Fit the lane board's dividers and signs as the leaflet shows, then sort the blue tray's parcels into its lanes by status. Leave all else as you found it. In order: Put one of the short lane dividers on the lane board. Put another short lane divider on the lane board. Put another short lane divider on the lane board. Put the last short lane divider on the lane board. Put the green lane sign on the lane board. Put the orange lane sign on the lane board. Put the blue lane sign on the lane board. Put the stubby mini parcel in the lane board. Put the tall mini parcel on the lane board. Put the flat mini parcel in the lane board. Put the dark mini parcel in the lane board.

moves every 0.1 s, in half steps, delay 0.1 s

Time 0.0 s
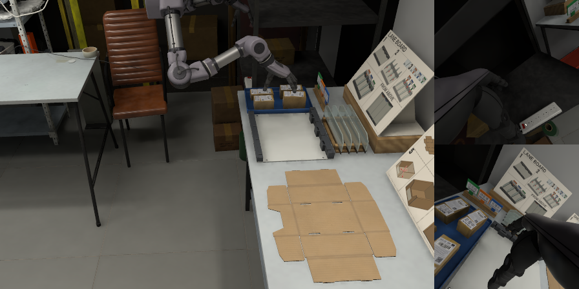C536 R559712641500600500600500503096t515488623i526605624m505606625r484606622l460602603e458688629 L531712829500600500400500497096t515512623i526395624m505394625r484394622l460398603e431688849

hold
B499498500
B497492500
B494484501
B490477501
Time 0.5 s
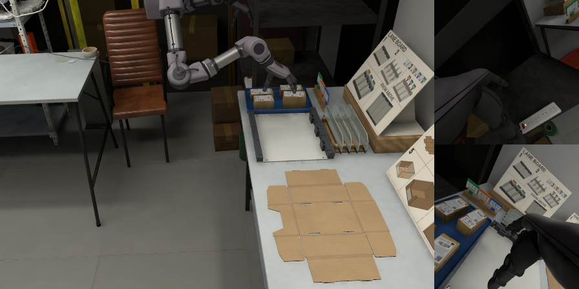C536 R558712639500600500600500503096t515488623i526605624m505606625r484606622l460602603e457688625 L530712826500600500400500497096t515512623i526395624m505394625r484394622l460398603e430688845

B487469501
B484462502
B482457502
B480451502
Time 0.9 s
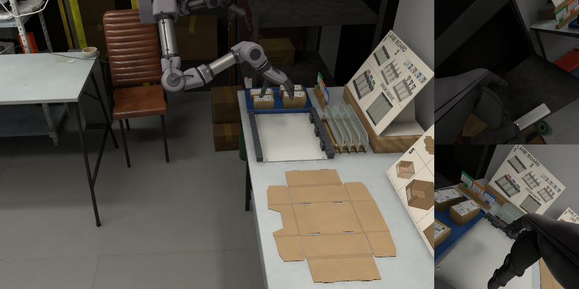C536 R552712623500600500600500504096t515488623i526605624m505606625r484606622l460602603e451688609 L524712810500600500400500496096t515512623i526395624m505394625r484394622l460398603e423688829

B478446502
B476443503
B475439503
B474438503
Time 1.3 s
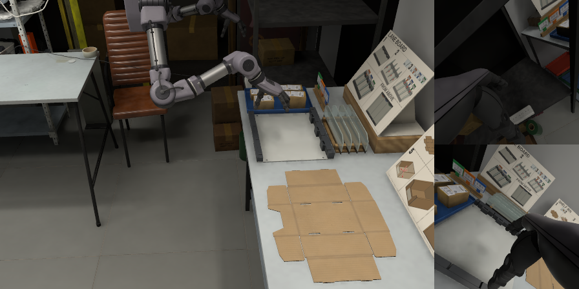C536 R544712598500600500600500505096t515488623i526605624m505606625r484606622l460602603e442688583 L513712785500600500400500495096t515512623i526395624m505394625r484394622l460398603e413688803

B474437503
B474437503
B474437503
B474437503
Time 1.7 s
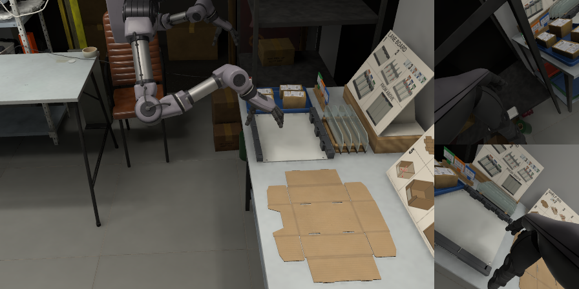C536 R534712571500600500600500506096t515488623i526605624m505606625r484606622l460602603e433688555 L502712758500600500400500494096t515512623i526395624m505394625r484394622l460398603e402688775

B475440502
B477446502
B479450502
B482455502
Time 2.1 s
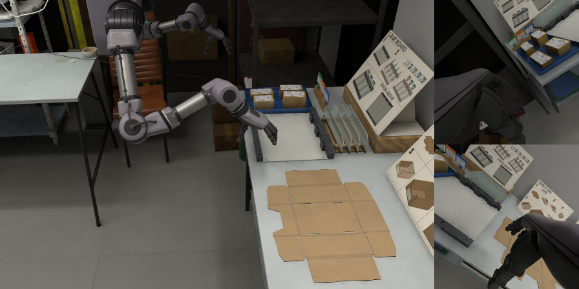C536 R527712548500600500600500506096t515488623i526605624m505606625r484606622l460602603e427688535 L493712735500600500400500494096t515512623i526395624m505394625r484394622l460398603e394688754

B484461502
B486467502
B489473501
B492481501
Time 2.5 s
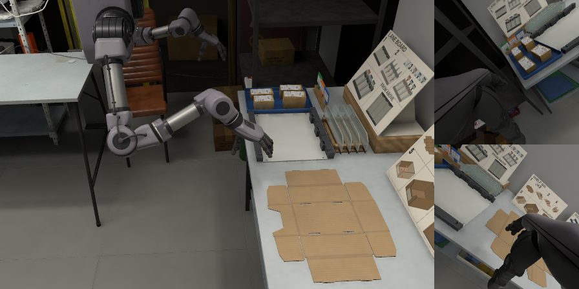C536 R521712530500600500600500507096t515488623i526605624m505606625r484606622l460602603e420688514 L487712717500600500400500493096t515512623i526395624m505394625r484394622l460398603e386688733

B495489500
B499495499
B507496493
B517491482
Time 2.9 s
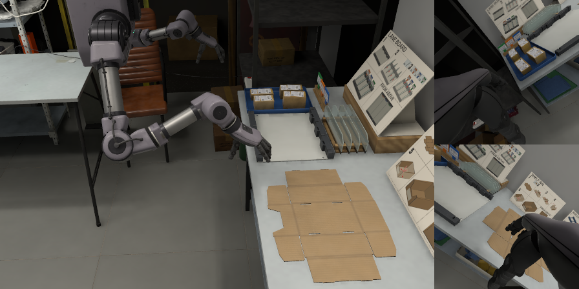C536 R520712527500600500600500506096t515488623i526605624m505606625r484606622l460602603e419688510 L487712713500600500400500494096t515512623i526395624m505394625r484394622l460398603e387688730

B527483469
B535476458
B542471450
B548467443
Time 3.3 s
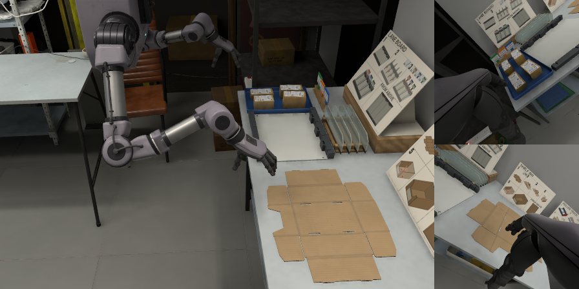C536 R523712504500600500600500494096t515488623i526605624m505606625r484606622l460602603e421688500 L512712693500600500400500506096t515512623i526395624m505394625r484394622l460398603e415688721

B552464439
B553464438
B550465440
B547467443
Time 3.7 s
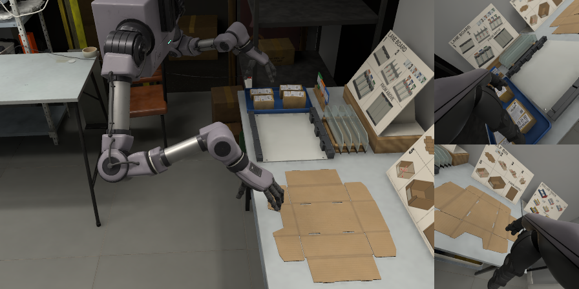C536 R523712471500600500598500478096t515488623i526605624m505606625r484606622l460602603e421688487 L544712660500600500402500522096t515512623i526395624m505394625r484394622l460398603e447688707

B542471449
B535477458
B526483469
B516490481
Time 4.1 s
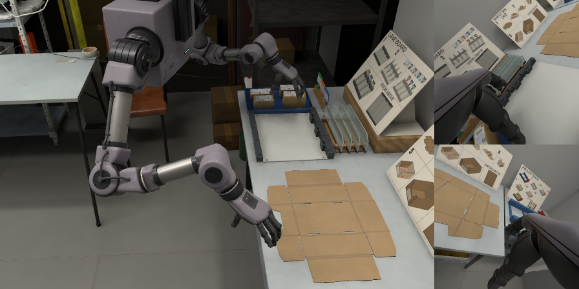C536 R518711441500600500593500463096t515488623i526605624m505606625r484606622l460602603e419688470 L567712624500600500407500537096t515512623i526395624m505394625r484394622l460398603e483688682

B506496493
hold
hold
hold
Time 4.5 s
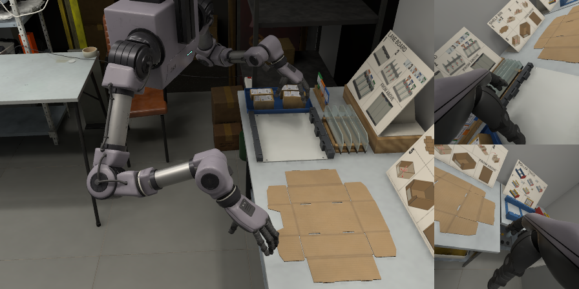C536 R516712440500600500592500462096t515488623i526605624m505606625r484606622l460602603e419688469 L568712622500600500408500538096t515512623i526395624m505394625r484394622l460398603e485688681

hold
hold
hold
hold
R500496500
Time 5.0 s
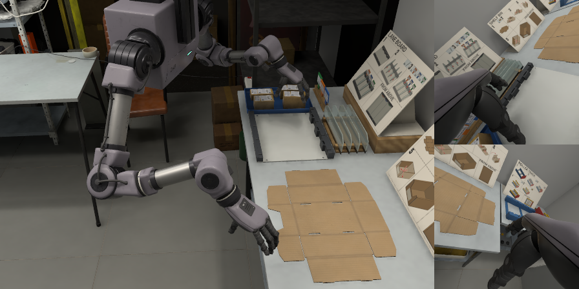C536 R517712439500600500592500462096t515488623i526605624m505606625r484606622l460602603e419688469 L568712622500600500408500538096t515512623i526395624m505394625r484394622l460398603e485688681

R500490500e500490500 L500502500e492498491
R500482500e502482501 Le486496483
R500476500e500476503 Le481494479
R500474500e500472500 Le481490476
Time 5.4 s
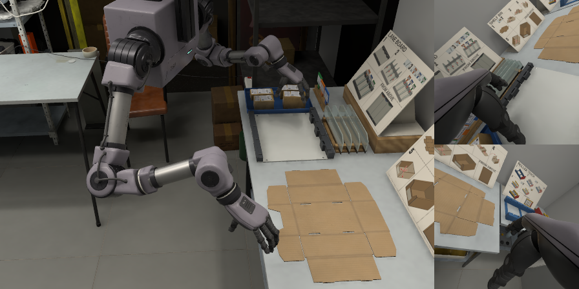C536 R517709439500600500592500462096t515488623i526605624m505606625r484606622l460602603e419684469 L568712622500600500408500538096t515512623i526395624m505394625r484394622l460398603e483687678

R500470500e500468500 Le480486475
R500464500e500464500 Le478482473
R500460500e500460500 Le476478472
R500460500e500460500 Le478476473
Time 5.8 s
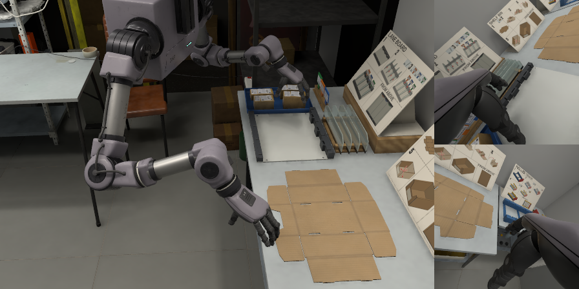C536 R517701440500600500592500462096t515488623i526605624m505606625r484606622l460602603e419676469 L569712622500600500408500538096t515512623i526395624m505394625r484394622l460398603e478683672

R500460500e500460500 Le480476475
R500460500e500460500 Le481474476
R500462500e500460500 Le483472477
R500464500e500462500 Le486472480
